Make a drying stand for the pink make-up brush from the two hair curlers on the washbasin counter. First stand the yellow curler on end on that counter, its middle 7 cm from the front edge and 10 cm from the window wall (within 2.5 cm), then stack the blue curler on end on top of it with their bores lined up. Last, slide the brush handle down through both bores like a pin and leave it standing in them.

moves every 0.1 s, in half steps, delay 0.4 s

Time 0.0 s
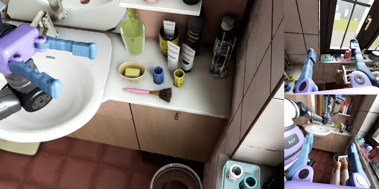C562 R431647175509508599599512491100e358686119 L471599315593507463468461414100e416674350

hold
L502508503502496503500
L507522509506492508494
L514542522512484516500
L520564532520476522494
L525584542526470530500
L529600551529466533494
L533606555527466535500
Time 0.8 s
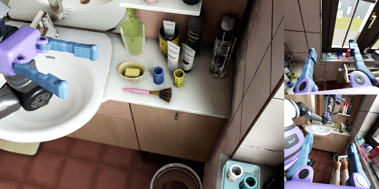C562 R431647175509508599599512491100e358686119 L473604317594515470477463410094e414674352

L533608555526468533494e463498527
L532608554525474532500e459496529
L531606552522478528494e466504519
L532604551517482525500
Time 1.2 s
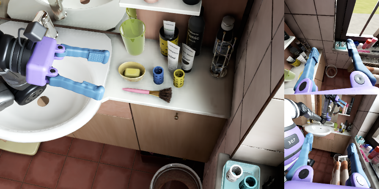C562 R431647175509508599599512491100e358686119 L479624328592540498506481402082e408674357

L532604551512486521494
L533604553509492518500
L534604550507496515495
L534604550504500512500
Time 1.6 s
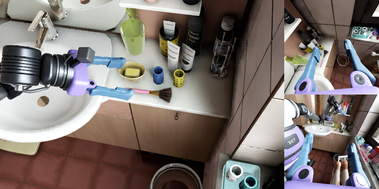C562 R431647175509508599599512491100e358686119 L486648339579557521525500403070e400676361

L534602550500504510494
L534602547495508507500
L536602546492512503496
L534596544491516502500
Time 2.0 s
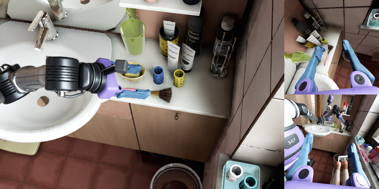C562 R431647175509508599599512491100e358686119 L493668349572564527528508404059e396681360

L531586539490516500500
L523566530490512497500
L518542519493510498500
L510520510496506498500
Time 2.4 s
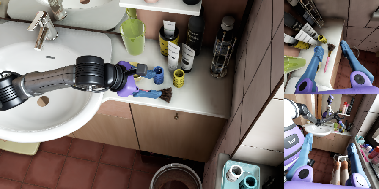C562 R431647175509508599599512490100e358686119 L501691360570569520521506402049e391688358

L504506502499502498497
hold
hold
hold
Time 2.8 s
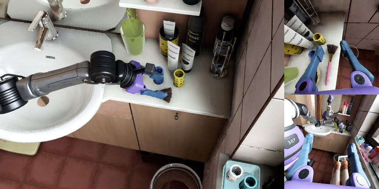C562 R431647175509508599599512490100e358686119 L505704366571570509512500401049e390691357

hold
L507502512
L514508527
L523514548e522490498
L531520562
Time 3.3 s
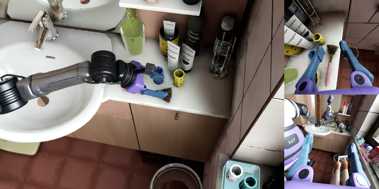C562 R431647175509508599599512491100e358686119 L505704366572569509512500401046e390691357

L537526554
L539530540500500500500
L540532525
L537534512
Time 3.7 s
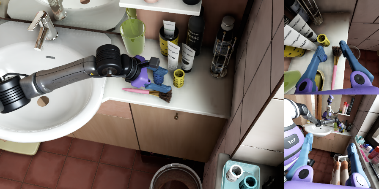C562 R431647175509508599599512491100e358686119 L510707376571569509512500401046e394688356

L531532504
L523524500
L513512500
hold
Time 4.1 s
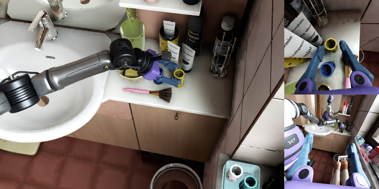C562 R431647175509508599599512490100e358686119 L519715382571570508512500401046e403685353

hold
L500500500500500500486
L500500500
hold
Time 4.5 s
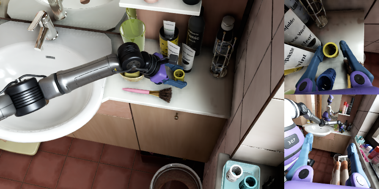C562 R431647175509508599599512491100e358686119 L522718382571569509512500401046e407684351

hold
hold
hold
L503486498500500500495
L511476494500498500500
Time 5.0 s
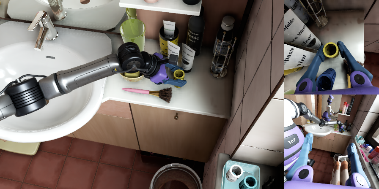C562 R431647175509508599599512491100e358686119 L522718382571569509512500401033e407684351

L534482481500494500500
L555494467500490500500
L566500461500490500500
L563502464500490500500
L546500471500492500500
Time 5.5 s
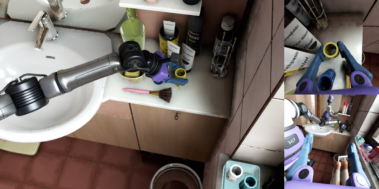C562 R430647175509508599599512490100e358686119 L526715380571570510514500401032e410683349

L529500482
L514500492500498500500
hold
L500500500
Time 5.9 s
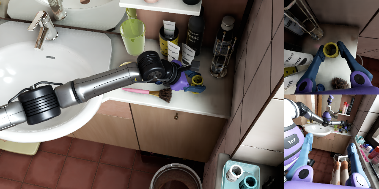C562 R431647175509508599599512491100e358686119 L538715372570570515521500402032e423677339

hold
L500502500
L500508500
L500514500
L500514500
L499514498500500500521
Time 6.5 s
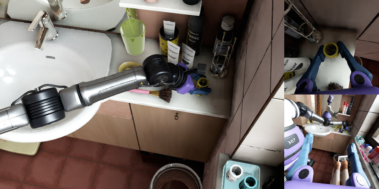C562 R431647175509508599599512490100e358686119 L540715371570570516522500402032e425676337

hold
L500504500
hold
hold
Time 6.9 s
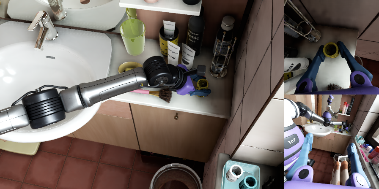C562 R431647175509508599599512491100e358686119 L540717371570570515522500402032e426676337

hold
L492486499
L482468496
L465448494
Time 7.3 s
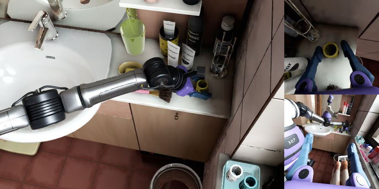C562 R431647175509508599599512491100e358686119 L540718371570570516522500402053e426676337

L449436497500498500500
L430446517498492501500e434514559
L410462537497486505500e427510559
L397482547496484508500e418510557
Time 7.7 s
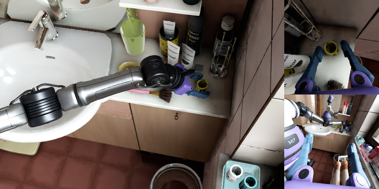C562 R431647175508508599599512491100e358686119 L536712371570570516522500402053e420680342

L393498545496484508500e415514546
L397512534498486507500e418522531
L409520523498490507500e428528518
L433520515499492506500
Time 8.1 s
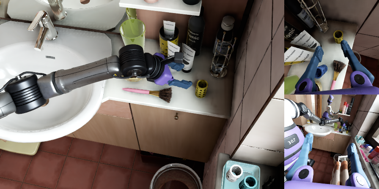C562 R431647175508508599599512491100e358686119 L520703375567571520529499404053e408682352

L459512509499494506500
L479506506
hold
L498502501500500500500
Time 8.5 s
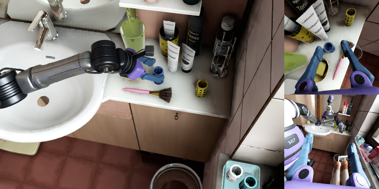C562 R431647175508508599599512491100e358686119 L498706382562575525538500407053e388688360

hold
L503504500
L511514504
L520526510
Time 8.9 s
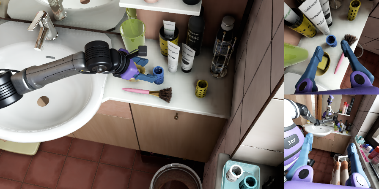C562 R431647176508508599599512491100e358686119 L495706383560576525539500408053e386689360

L528536513
L534540514
L530536512
L523528510
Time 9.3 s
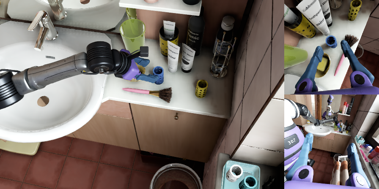C562 R431647175509508599599512491100e358686119 L497709383560576525539500408053e387689360

L512516506
hold
hold
L499500498500500500478
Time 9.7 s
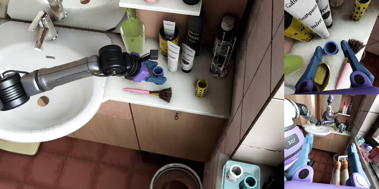C562 R431647175509508599599512490100e358686119 L504717386560576525539500408053e393688358

L500500500
hold
hold
L500500500500500500496
hold
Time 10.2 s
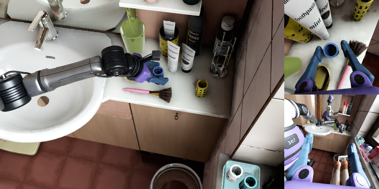C562 R431647175509508599599512491100e358686119 L505718386560576525539500408050e393688357

hold
L502482499
L508462497500498497500
L533444484500496487500
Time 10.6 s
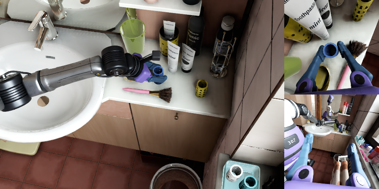C562 R431647175509508599599512491100e358686119 L505718387560576525539500408033e393688357

L562438472501496482500
L586444461500504484500e565484470
L597454452500514490500e580476460
L590472453501524502500e583460463
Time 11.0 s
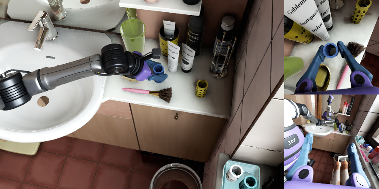C562 R431647175509508599599512491100e358686119 L506713386562574526540499408033e396686357

L575486459501530512500e579442468
L558490470501530514500
L540492479500524513500
L523498484502514509500
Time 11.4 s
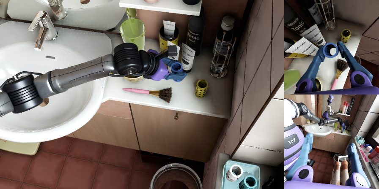C562 R431647176509508599599512491100e358686119 L522702378569568524536496407033e407683352

hold
L502500499500502500500
hold
hold
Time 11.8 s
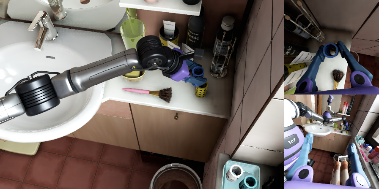C562 R431647175509508599599512490100e358686119 L536699371565575510516499401033e425670343

L510504503
L517508502
L516510500
L508510501
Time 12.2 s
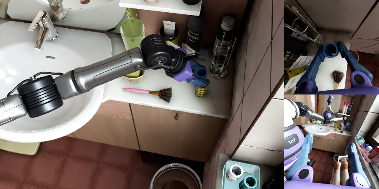C562 R431647175509508599599512491100e358686119 L537699370565575509514500401033e425669342

L503510500
L500510500500500500520
hold
L500502500
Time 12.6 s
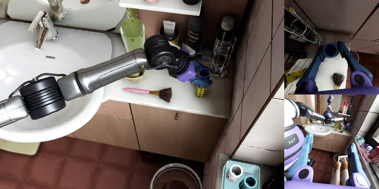C562 R431647175509508599599512491100e358686119 L540701371565575509514499401033e428666339

hold
hold
hold
hold
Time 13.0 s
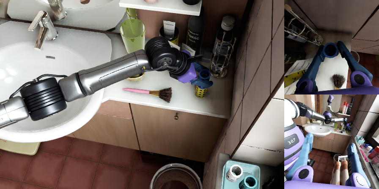C562 R431647175509508599599512491100e358686119 L540703371565575509514500401043e429667339

hold
L493482498
L483466498501500502500
L459460499502508509500
L434470496499516518500
L408508496499526528500
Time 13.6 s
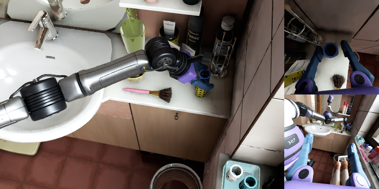C562 R431647175509508599599512491100e358686119 L540702371565576509514499401054e429667339

L394548497501536537500e453514544
L398560499501536540500
L410552499500532536500
L434536500500524526500
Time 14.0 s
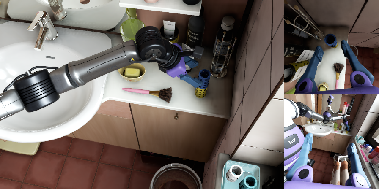C562 R431647175508508599599512491100e358686119 L526697370556583503503502400054e419669350

L459524499500516516500
L480512500499508508500
L493504501
hold
